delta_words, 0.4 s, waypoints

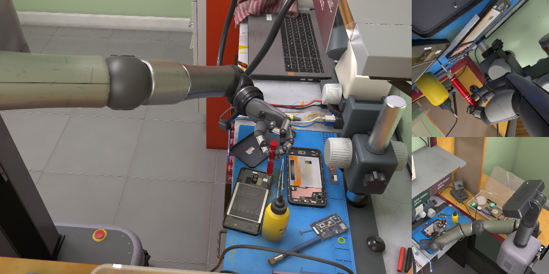R 124 538 506, -13 3 -99, 99 8 -13, 6, tips 13 30 104, 20 49 106, 5 47 106, -9 36 46. Camera 654, 0 70 71, 100 0 0

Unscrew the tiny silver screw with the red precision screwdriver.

R up 3 close 6t501516494i498490497m500493497r500500500
